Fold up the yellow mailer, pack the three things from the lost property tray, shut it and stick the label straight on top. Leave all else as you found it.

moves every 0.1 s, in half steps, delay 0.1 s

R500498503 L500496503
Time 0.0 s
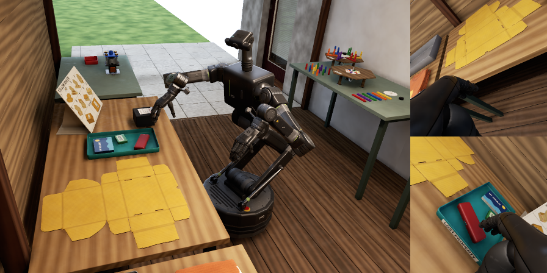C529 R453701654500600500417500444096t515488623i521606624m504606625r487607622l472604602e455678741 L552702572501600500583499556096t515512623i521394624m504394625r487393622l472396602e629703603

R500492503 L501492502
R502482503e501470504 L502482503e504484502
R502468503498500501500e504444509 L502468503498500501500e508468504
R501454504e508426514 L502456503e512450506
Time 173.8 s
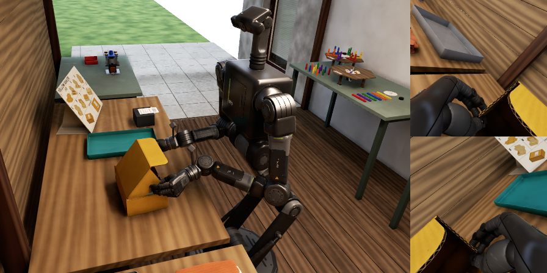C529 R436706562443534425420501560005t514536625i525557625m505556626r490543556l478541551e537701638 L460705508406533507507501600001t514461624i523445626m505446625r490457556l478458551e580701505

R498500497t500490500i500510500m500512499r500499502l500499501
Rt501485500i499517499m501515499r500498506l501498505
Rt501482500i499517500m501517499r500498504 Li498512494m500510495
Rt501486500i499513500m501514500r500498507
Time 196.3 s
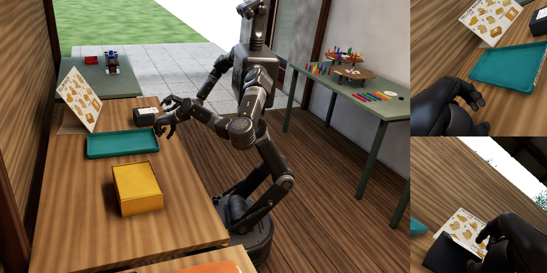C529 R445713714418547468456412483016t515525625i515569625m506544574r490540566l478539560e534657771 L461691587484599506593517467025t515473624i523433625m506433625r490460566l479461559e540645514

Rt500503500i499497500m501500500r500500501l501500500
Rt500504499i500495499m500500499r499500500
Rt501509498i501490498m500500498r500501498l500500498
R496500498t500500501i500501500m500500501r500500501l500500501
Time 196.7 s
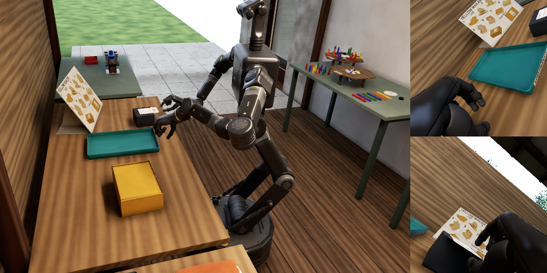C529 R445713714418547468456412483010t515529624i515564625m506543573r490540566l479539559e534657771 L461691587484599506593517467025t515473624i523433625m506433625r490460566l479461559e540645514

R477502490t500503500i500497500m500500501r500501500l500500499
R458504481t499495502i499506502m500500502r500500502l500500502
R449504476498500501500i499503501
R453506478l500500501
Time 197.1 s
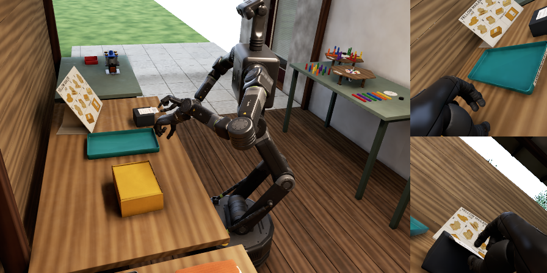C529 R440714712418547468456412483008t515530624i516563625m506543574r490541566l479539559e532659769 L461691587484599506593517467025t515473624i523433625m506433625r490460566l479461559e540645514

R472502486
hold
R500498500
hold
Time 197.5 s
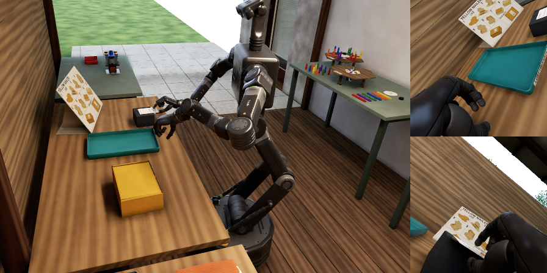C529 R435714710417547468456412483011t515528625i515565625m506544574r490540566l479539560e529662766 L461691587484599506593517467025t515473624i523433625m506433625r490460566l479461559e540645514

Rt500502500i500499500
Rt500507500i500495500
hold
Rt500506500i501495500
Rt500506500i501494500
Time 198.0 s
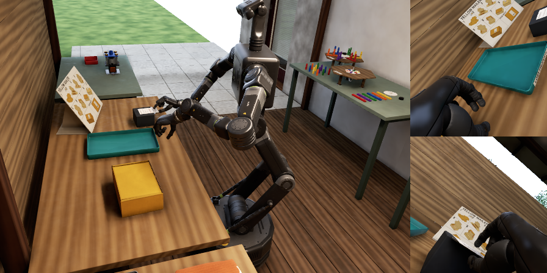C529 R435714710417547468456412483004t515533625i515562626m506543574r490540566l479539560e529663766 L461691587484599506593517467025t515473624i523433625m506433625r490460566l479461559e540645514

Rt500505500
Rt500505500i500495500
Rt500506500i500494500
hold
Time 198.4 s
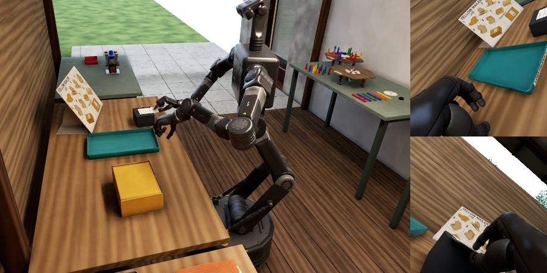C529 R435714710417547468456412483000t515539625i516556626m506543574r490540566l479539560e529663766 L461691587484599506593517467025t515473624i523433625m506433625r490460566l479461559e540645514

R503490500t500505498i501495498m500500499r500500499l500500499
R504478502t500506497i501494497m500500497r500500497l501500497
R504466502t500507497i501493497
R507460502t501508498i501493498m500500497r500500497
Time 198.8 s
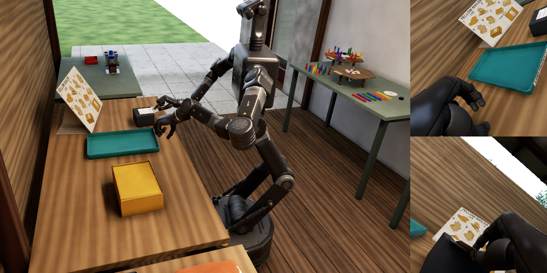C529 R435713710418547468456412483000t515541625i516554626m506544573r490540565l479539559e529661767 L461691587484599506593517467025t515473624i523433625m506433625r490460566l479461559e540645514

R510446503m500500497r500500497l500500497
R514432505m500500497
R512422506e513444530
R511418504i501493498m500500497r500501498l500501499
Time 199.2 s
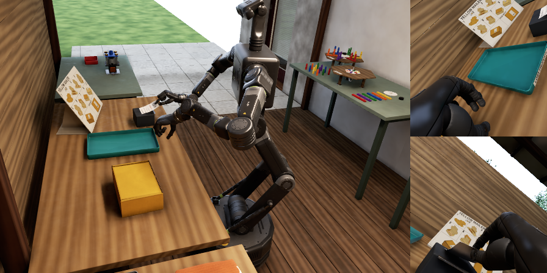C529 R437703710418547468456412483000t515542625i516554626m506544569r490540562l479539555e532655771 L461691587484599506593517467025t515473624i523433625m506433625r490460566l479461559e540645514

R507436502
R504468499
R500490500
R500498500
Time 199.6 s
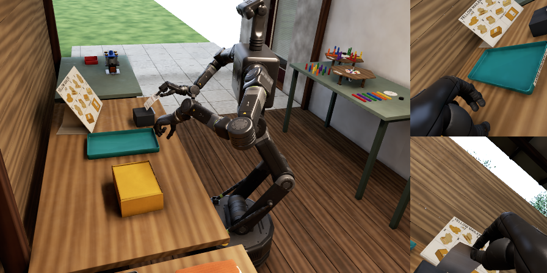C529 R438691711418547468456412483000t515542625i516553626m506544567r490541560l479540554e534647776 L461691587484599506593517467025t515473624i523433625m506433625r490460566l479461559e540645514

hold
R508494494
R535472476500506500500
R562452456500514500500
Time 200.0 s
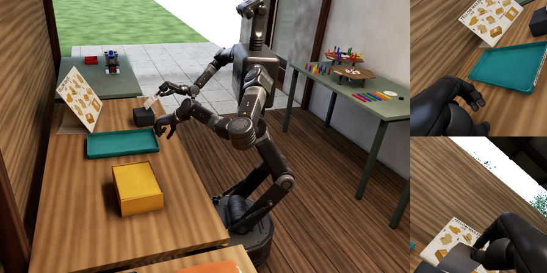C529 R439690711418547468456412483000t515542625i516553626m506544566r490541560l479540554e534646776 L461691587484599506593517467025t515473624i523433625m506433625r490460566l479461559e540645514

R582446443500518500500
R589460438500518500500
R592488436500518500500
R589516435500518500500
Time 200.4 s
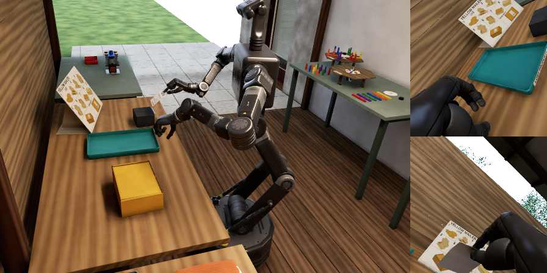C529 R453682701415547477455412488000t515542625i516553626m506544566r490541560l479540554e538645777 L461691587484599506593517467025t515473624i523433625m506433625r490460566l479461559e540645514

R584538439500516500500e501586462
R575544446500514500500e505586456
R547532467500510500500e504558469
R519512486
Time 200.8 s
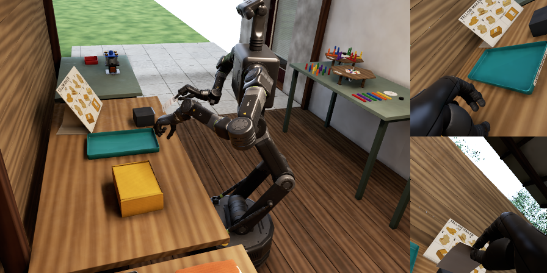C529 R470687689413547487454412493000t515542625i516553626m506544566r490541560l479540554e538661770 L461691587484599506593517467025t515473624i523433625m506433625r490460566l479461559e540645514

hold
hold
hold
R498500501
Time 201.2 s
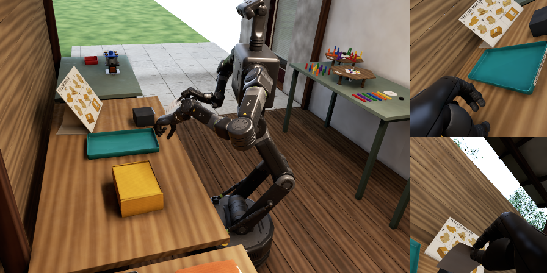C529 R472689687412547489454412494000t515542625i516553626m506544566r490541560l479540554e539664768 L461691587484598506593517467025t515473624i523433625m506433625r490460566l479461559e540645514

Rt503508498r499501499l500501499 B500501501
B501506502
B504515504
B508526506
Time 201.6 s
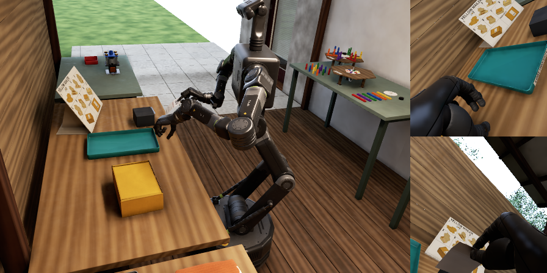C529 R472689687412547488454412494000t515542625i516553626m506544566r490542559l478541554e538664768 L461691586484599505593517468025t515473624i523433625m506433625r490460566l479461559e541645514

B511536508
B513545510
B515553511
B516557513
